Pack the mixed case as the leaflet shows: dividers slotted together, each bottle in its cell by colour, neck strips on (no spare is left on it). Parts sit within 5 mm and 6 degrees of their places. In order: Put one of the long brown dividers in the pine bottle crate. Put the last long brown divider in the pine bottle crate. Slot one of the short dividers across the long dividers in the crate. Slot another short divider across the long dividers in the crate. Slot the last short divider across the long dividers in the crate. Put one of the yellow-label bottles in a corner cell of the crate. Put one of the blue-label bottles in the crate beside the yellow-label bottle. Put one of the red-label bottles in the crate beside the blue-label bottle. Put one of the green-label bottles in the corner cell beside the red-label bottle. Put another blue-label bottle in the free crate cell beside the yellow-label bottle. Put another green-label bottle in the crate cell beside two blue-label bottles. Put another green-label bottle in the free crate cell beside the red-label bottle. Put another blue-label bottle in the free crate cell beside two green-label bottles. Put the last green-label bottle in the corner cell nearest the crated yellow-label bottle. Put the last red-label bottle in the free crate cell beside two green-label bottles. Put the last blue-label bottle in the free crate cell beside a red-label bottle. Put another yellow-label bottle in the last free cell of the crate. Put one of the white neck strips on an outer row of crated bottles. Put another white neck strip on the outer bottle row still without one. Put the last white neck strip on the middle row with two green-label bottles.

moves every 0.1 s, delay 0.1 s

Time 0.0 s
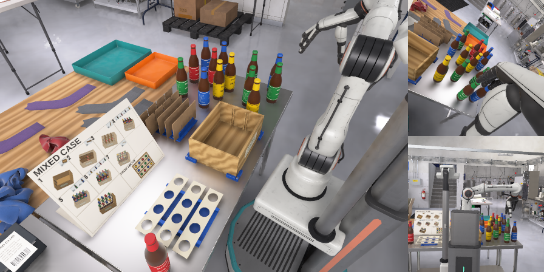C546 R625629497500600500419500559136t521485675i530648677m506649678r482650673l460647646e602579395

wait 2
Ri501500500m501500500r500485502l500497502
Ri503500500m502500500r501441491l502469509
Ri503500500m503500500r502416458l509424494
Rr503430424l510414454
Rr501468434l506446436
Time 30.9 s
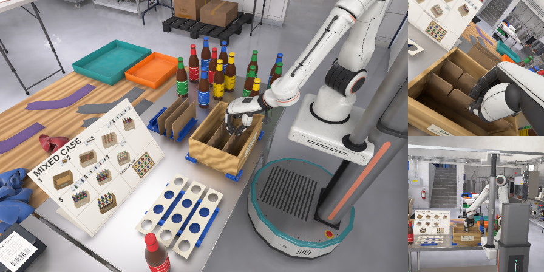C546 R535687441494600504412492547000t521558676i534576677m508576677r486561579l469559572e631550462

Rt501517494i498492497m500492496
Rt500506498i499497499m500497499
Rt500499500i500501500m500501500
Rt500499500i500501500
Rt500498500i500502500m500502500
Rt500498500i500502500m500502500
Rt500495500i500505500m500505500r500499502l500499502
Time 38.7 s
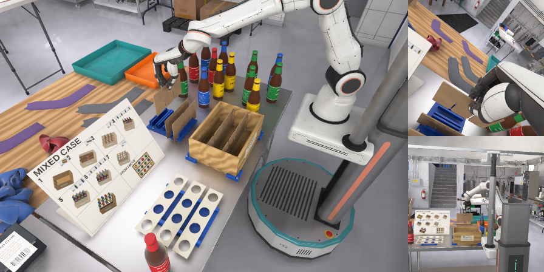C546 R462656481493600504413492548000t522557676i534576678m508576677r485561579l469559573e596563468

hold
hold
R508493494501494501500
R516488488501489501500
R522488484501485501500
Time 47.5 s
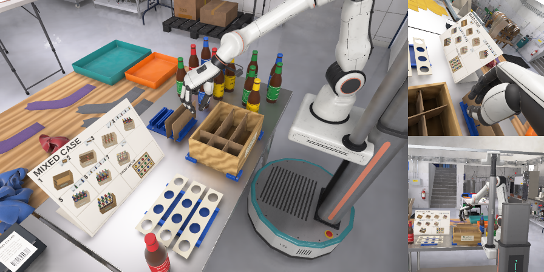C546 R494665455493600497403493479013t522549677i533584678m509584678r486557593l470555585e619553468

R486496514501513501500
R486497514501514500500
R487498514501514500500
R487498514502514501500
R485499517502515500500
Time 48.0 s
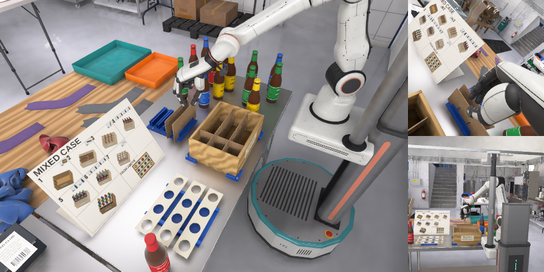C546 R485664463493600499400493505013t522549677i533584678m509584678r486557593l470555585e615554468

R482501518501516500500
R482505519501518500500
R482509519502518501500
R483517518502517501500
R485525516502515501500
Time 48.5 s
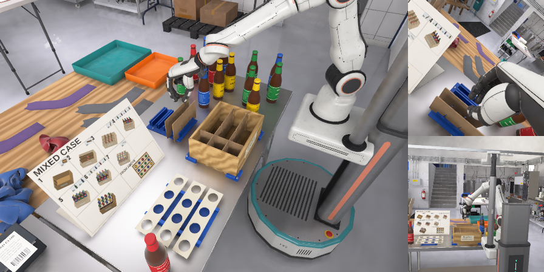C546 R475667472493600502407493537013t522549677i533584678m509584678r486557593l470555585e605558467

R491528510502510501500
R496525505501505501500
R500514502
R501504501501500500500
hold
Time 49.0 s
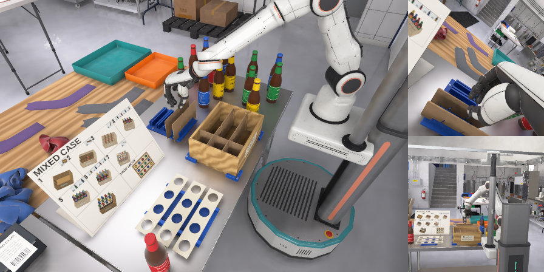C546 R471678476493600503413492548013t522549677i533584678m509584678r486557593l470555585e595563466

R502500500
R502502500
R501509501
R501516501
R501519501
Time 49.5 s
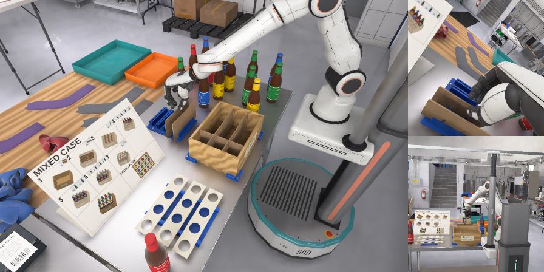C546 R471680476493600504413492548013t522549677i533584678m509584678r486557593l470555585e594564466

R501516501
R502509501
hold
hold
hold
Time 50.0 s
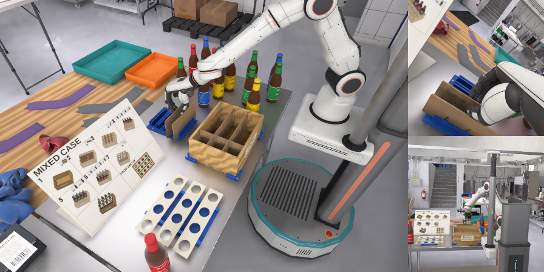C546 R471687476493600504413492548013t522549677i533584678m509584678r486557593l470555585e591566466

R501499500t500504500i500496500m500496500
Rt500506500i500494500m500494500
Rt500506500i500494500m500494500
Rt500506500i500493500m500494500
Rt500505500m500495500
Rt501510497i499495498m499496498r500500499l500500498
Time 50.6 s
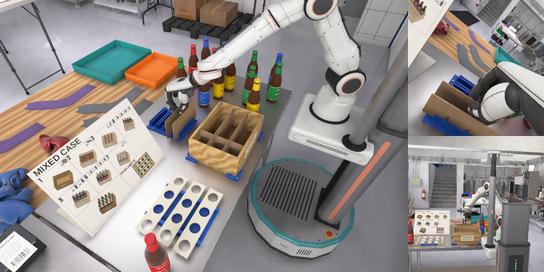C546 R471687476493600504413492548001t522555677i533577679m509577679r486557593l470555585e591566466

Rt502519492i498492496m499493495r500500496l501500496
Rt503526489i497489494m499490493
Rt502524490m499489494r500500496l501501496
R501496500t502524491i497487495m499488495r500500496l501501496
R501487500r500500496
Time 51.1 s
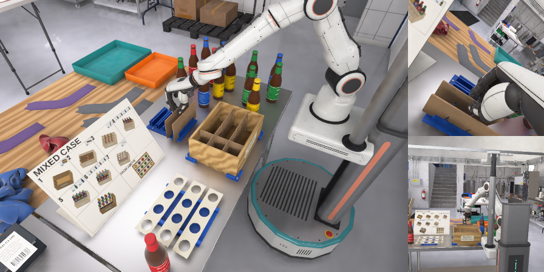C546 R471687476493600504413492548000t522558676i533576678m509576677r486557589l470556580e591566466

R501475500r500501496l500501497
R501462500r500501496l500501497
R502456500
R502454500r499501496l500501497
R501456500
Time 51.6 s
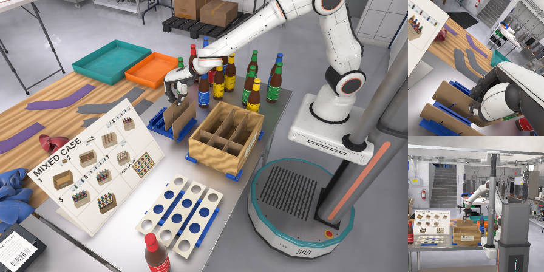C546 R471672476493600504413492548000t521557676i533576678m510576678r486558583l470557575e597562466

R501464500
R501475500r500502498l500501499
R501487501
hold
hold
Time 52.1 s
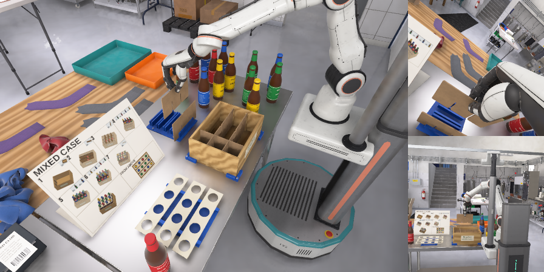C546 R471656476493600504413492548000t521557676i533576678m510576678r486560580l469559572e603559466

R503498500500499500500
R509493496501495501500
R516489492501489501500
R521489490501485500500
R523493489500483500500
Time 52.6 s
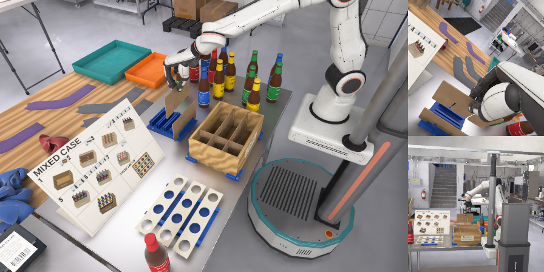C546 R473654475492600505410491543000t521557676i533576678m510576678r486560579l469559572e608557467

R524497488500482500500
R525498488501482500500
R525498488500482500500
R524498488500483500500
R523499489500484500500
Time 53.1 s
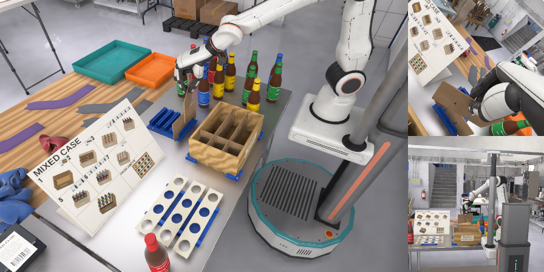C546 R486652468490599505401490511000t521557676i533576678m510576678r486560579l469559572e621552468

R522499489500484499500
R523499489500483499500
R524498488500482500500
R524498488500482500500
R524498487500482499500
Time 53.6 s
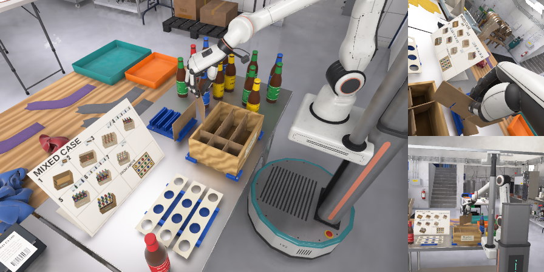C546 R498652462489599504403490479000t521557676i533576678m510576678r486560579l469559572e631550468

R524499488499482499500
R524499488499482499500
R524499488500482499500
R524499488500482500500
R524499488500482500500
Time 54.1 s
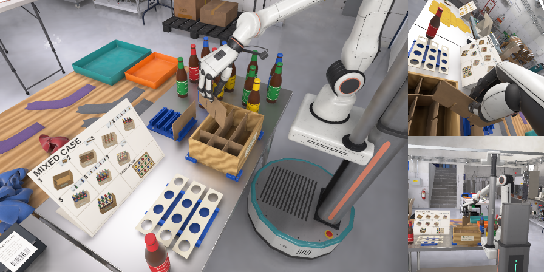C546 R512651454488599502417490445000t521557676i533576678m510576678r486560579l469559572e638550468

R524499488500481499500
R524500487500481499500
R523501488500482499500
R522505489500484498500
R519509491500486498500
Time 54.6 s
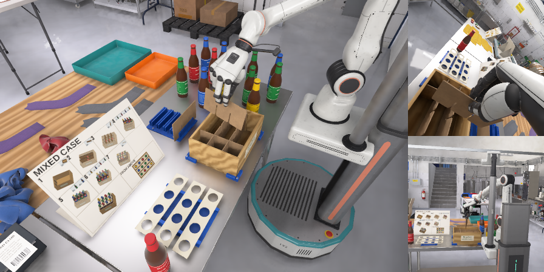C546 R524651447486599499441491420000t521557676i533576678m510576678r486560579l469559572e642550468

R513508494500490499500
hold
hold
R501500500
hold
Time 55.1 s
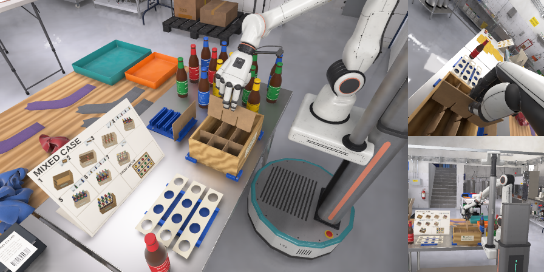C546 R530654444487599498453492412000t521557676i533576678m510576678r486560579l469559572e641550468

R500503500500500499500
R500507501499500498500t503524491m498488494r499501500
R500509501
R500508501
R501506501
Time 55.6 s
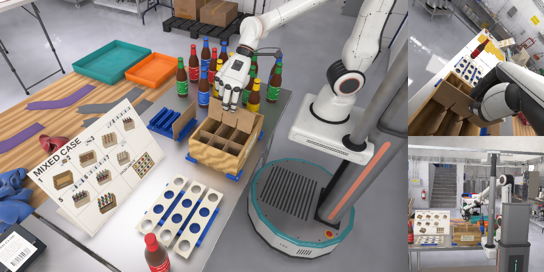C546 R529657444489599497453492412000t521557676i533576678m509576678r486560580l469559572e638550468

R501505501499500499500
R500504501499500498500
R499503502499500498500
R499503502498500498500
R498504503498500497500
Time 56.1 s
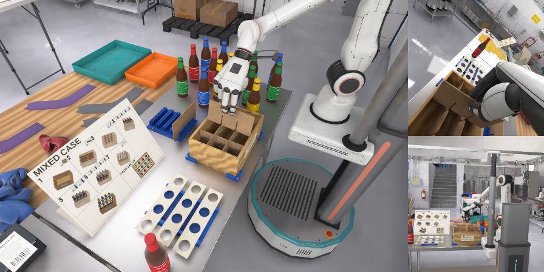C546 R529660444492600496453492412000t521557676i533576678m508576678r485561580l469559572e635550469

R498506502499500497500
R498506501499500498500
R499507501
R500510502
R501508501
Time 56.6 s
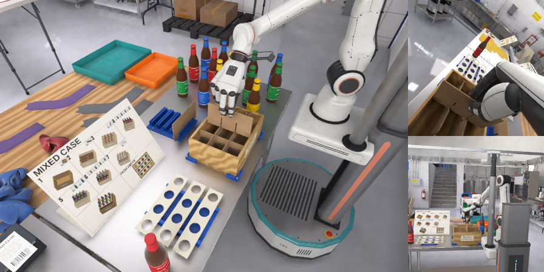C546 R528664445496600493452492412000t521557676i533576678m508576678r485561580l469559572e629550470

hold
hold
R501511501
R501524501
R501531501
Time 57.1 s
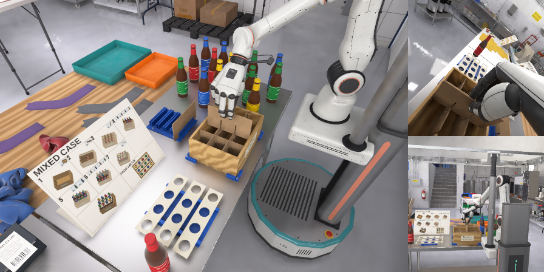C546 R528668445496600493452492412000t521557676i533576678m508576678r485561580l469559572e627551470

R502531500
R502528500
R501525501
R501520501
R501514501
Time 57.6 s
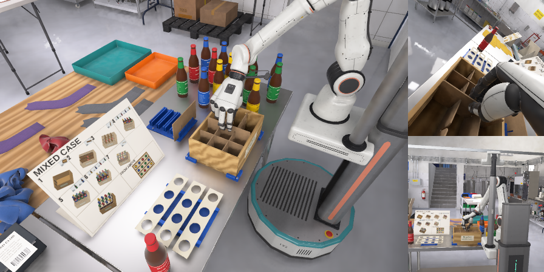C546 R528684445496600493452492412000t521557676i533576678m508576678r485561580l469559572e616553471

R501506501
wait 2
Rt502518494i498491497m500491496
Rt501506498i500497499m500497499
Rt500499500i500501500m500501500
Rt500499500i500501500
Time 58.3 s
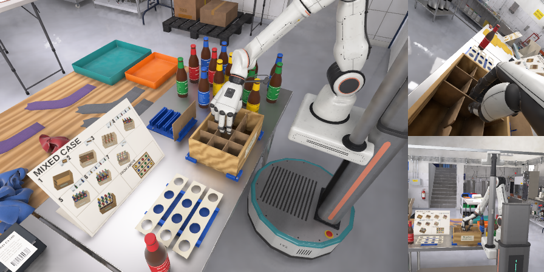C546 R528688445496600493452492412000t521557677i533576678m509576678r485561580l469559572e614554472

Rt500499500i499502500m500502500
Rt500498500i500502500m500502500
Rt500495500i500507500m500506500r500499502l500499502
Rt500494500i501506500r500498506
Rt500496500i500504500r500498505l501497507
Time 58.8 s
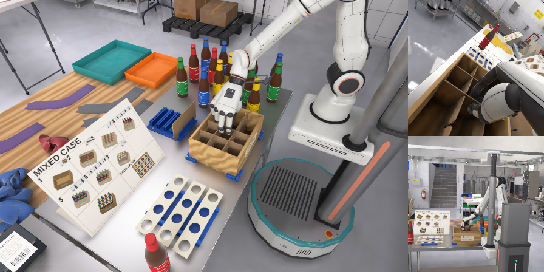C546 R528688445496600493452492412005t521553677i533580678m508580678r485560580l469559573e614554472

Ri500501500r500498509l501499504
R501497500l502497505
R501486500r500499507l501498504
R500474501500501500500r500500503l501498504
R497470503500505500500r500500502
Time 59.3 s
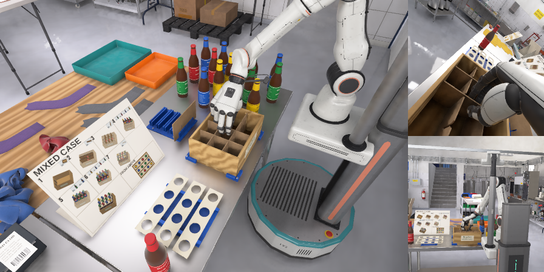C546 R528687445496600493452492412013t521549677i533584678m508583678r486557590l470555580e616554471

R492472505500509500500r500500501l501501502
R487479508500513499500l500501502
R484485510500516500500
R483488511500517500500
R483489510500517500500
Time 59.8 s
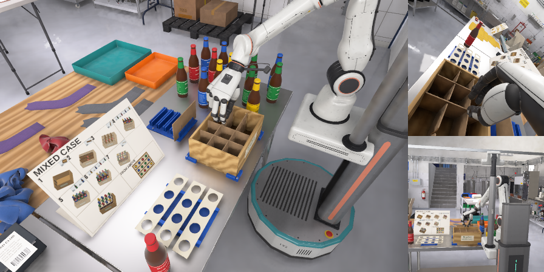C546 R522673448495600494436492424013t521549677i533584678m508583678r486557594l470555584e625551470

R482490510500518501500
R482491511501518501500
R483491511501518501500
R482491511501518501500
R483491510501518501500
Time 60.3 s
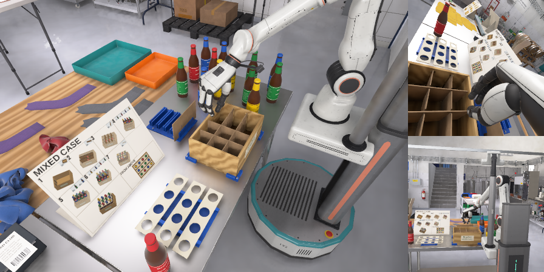C546 R513668453494600495416493446013t521549677i533584678m508583678r486557594l469555584e627551469

R483491510501517501500
R483491510501517501500
R484492510501516501500
R486494508501514501500
R487495508501513501500
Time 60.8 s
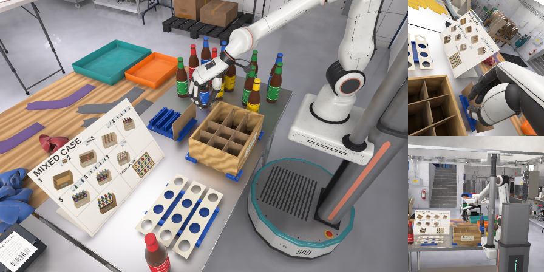C546 R502664460493600498402493480013t521549677i533584678m508583678r486557594l469555584e627551469

R488496507501512500500
R488496507501512500500
R488498508501513500500
R488498508501513501500
R487500509501514501500
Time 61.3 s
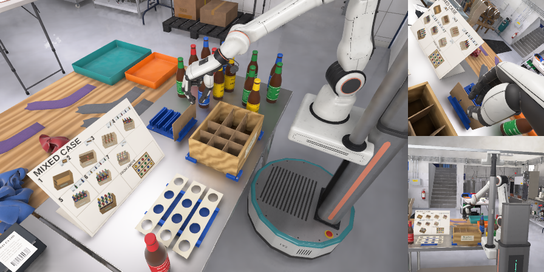C546 R495662463493600500400493501013t521549677i533584678m508583678r486557594l469555584e623552468

R485501510501515500500
R483505511501516500500
R482509511501518501500
R483519511501517501500
R485529509501515500500
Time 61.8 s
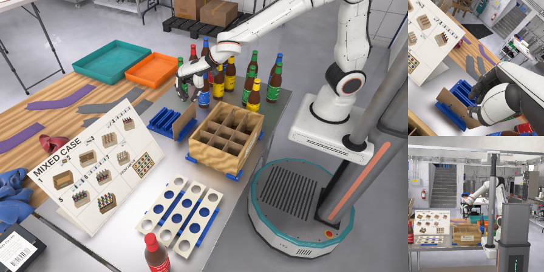C546 R485664469493600502406493534013t521549677i533584678m508583678r486557594l469555584e613554466

R490533507501510500500
R496530504502505501500
R500518502
hold
R502500501
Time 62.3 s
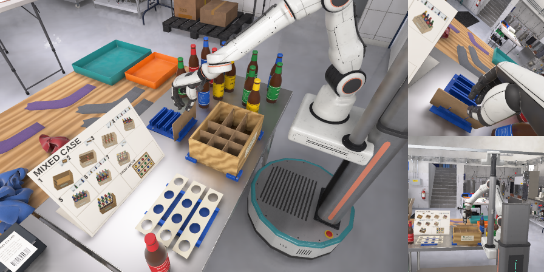C546 R480678471493600504413492548013t521549677i533584678m508583678r486557594l469555584e601560465

R502500501500500500500
hold
hold
R501507500
R501515500
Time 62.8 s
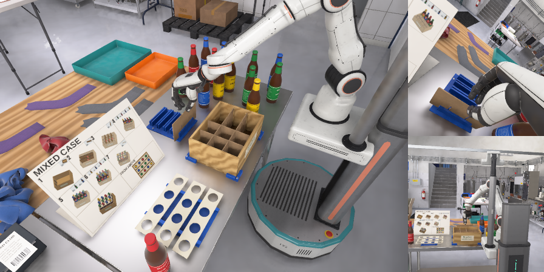C546 R480678472493600504413492548013t521549677i533584678m508583678r486557594l469555584e601560465

R501519500
R502516500
R502509501
hold
hold
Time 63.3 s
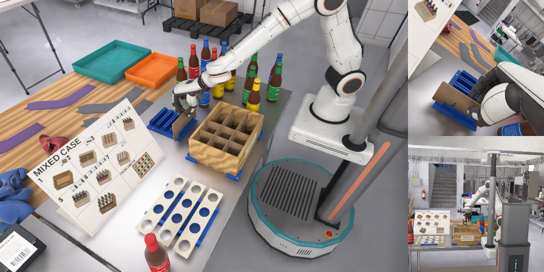C546 R480686471494600504413492548013t521549677i533584678m508583678r486557594l469555584e597562464

Rt500503500i500497500m500497500
Rt500506500i500494500m500495500
Rm500495500
Rt500505500i500494500m500495500
Rt500505500i500494500m500495500
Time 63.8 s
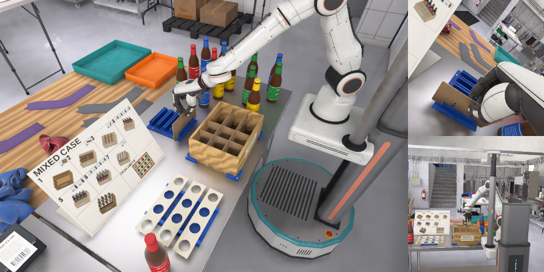C546 R480687472493600504413492548003t521554677i533578678m508578678r486557594l469555584e597562464

Rt500501500i500497500m500498500
Rt501509497i499496498m500497498r500500498l501500499
Rt502519492i498492496m500493495r500500496l501501496
Rt503526490i497489495m499489494r500500496
Rt502524490r500500496l501501496
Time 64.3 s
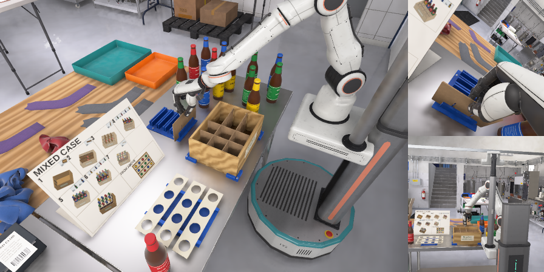C546 R480687472493600504413492548000t522557676i533576678m509576678r486557591l470556582e597562464

Ri498488495r500500496l501501496
Rt503523491r500501496
Rr500501496l500501497
R501497500r500501496l500501497
R501488500
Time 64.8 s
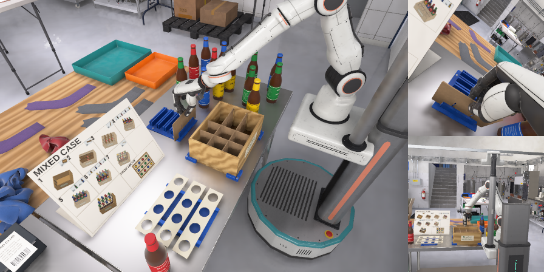C546 R480687472493600504413492548000t521557676i534575678m508576677r486558585l470557576e597562464

R501476500r500501496l500501497
R502464500
R502457500
R501454500r499502499l500501499
R501455500
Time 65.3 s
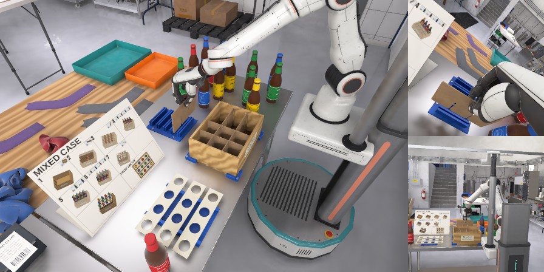C546 R480670471493600504413492548000t521557676i534575678m508576678r486559581l469559573e604558465

R501463500
R501472500r500502499
R501486500
hold
R501499501
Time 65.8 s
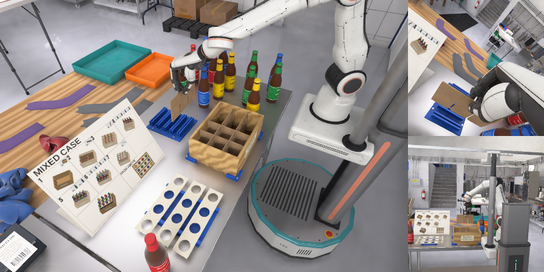C546 R480656471493600504413492548000t521557676i534575678m508576678r486561579l469560572e611555465

hold
R503498501500499500500
R509494499500495500500
R516489497501489501500
R521489497501485501500
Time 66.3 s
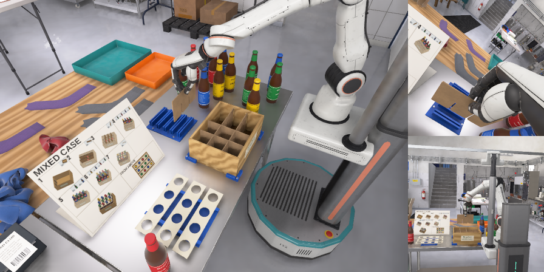C546 R481655471493600504411492545000t521557676i534575678m508576678r486561579l469560572e613555466

R524493496500483500500
R524496496500483500500
R524497496501483500500
R522498496500484500500
R522499496500484500500
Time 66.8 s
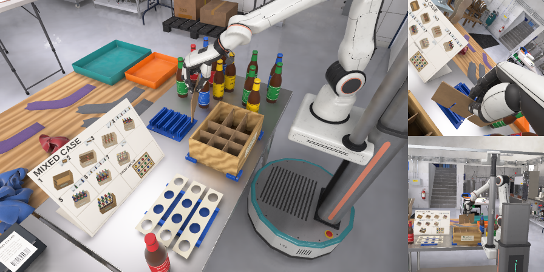C546 R494652468491599504401490512000t521557676i534575678m508576678r486561579l469560572e627551468

R521499497500485499500
R520499497500485499500
R520499497500485500500
R521499496500485500500
R522498496500484500500i496488495
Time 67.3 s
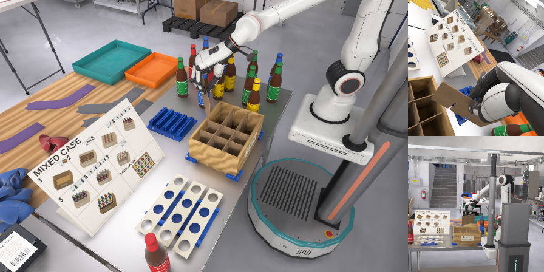C546 R505652466489599504402490483000t521557676i534575678m508576678r486561579l469560572e637550468

R522498496500483499500
R523499496500482499500
R524499496499482500500
R524499495499482499500
R523498496500482499500
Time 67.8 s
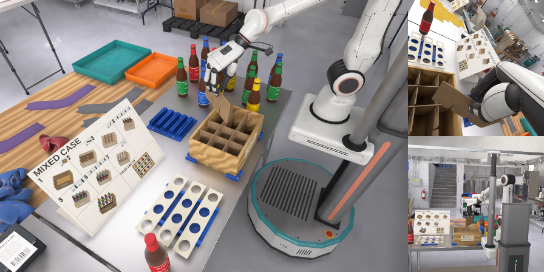C546 R517651464487599501413490452000t521557676i533576678m508576678r486561579l469560572e644550468

R523499496500482499500
R524499495500482499500
R523500496500483499500
R523501496501483499500
R523503496501482499500
